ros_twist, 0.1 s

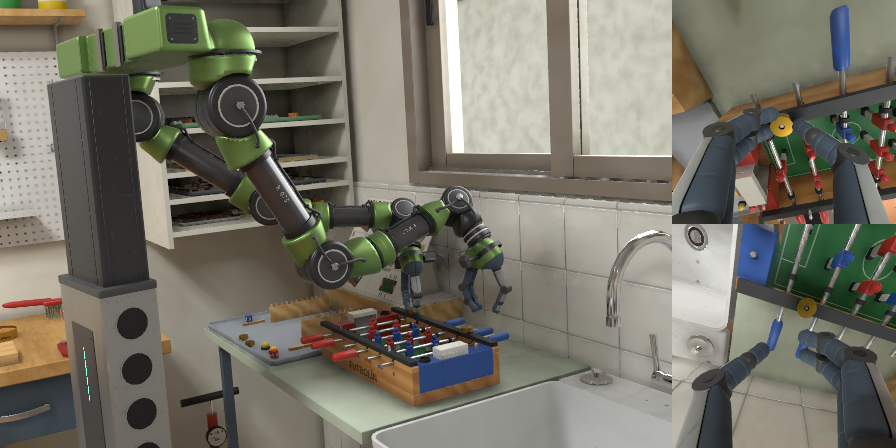R 601 -396 157, 0 0 -100, -22 98 0, 31, tips 0 -25 146, 12 24 146, -12 24 147. L 600 -158 116, -1 -3 -100, -50 -86 3, 17, tips 0 18 145, 12 -14 146, -12 -18 147. Base. Camera -653 -1521 589, 60 79 -13, 79 -61 -7

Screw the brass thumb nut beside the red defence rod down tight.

right_twist: {linear: {x: 0.000, y: 0.000, z: 0.000}, angular: {x: 0.00, y: 0.00, z: 0.00}}
right_gripper: {position: 0.032}
right_thumb: {thumb_x: 0.000, thumb_y: 0.000, thumb_z: 0.000}
right_index: {index_x: 0.000, index_y: 0.000, index_z: 0.000}
right_middle: {middle_x: 0.000, middle_y: 0.000, middle_z: 0.000}
left_twist: {linear: {x: 0.000, y: 0.000, z: 0.000}, angular: {x: 0.00, y: 0.00, z: 0.00}}
left_gripper: {position: 0.022}
left_thumb: {thumb_x: 0.000, thumb_y: 0.015, thumb_z: 0.002}
left_index: {index_x: 0.000, index_y: -0.016, index_z: 0.000}
left_middle: {middle_x: 0.000, middle_y: -0.018, middle_z: 0.001}
cmd_vel: {linear: {x: 0.000, y: 0.000}, angular: {z: 0.00}}
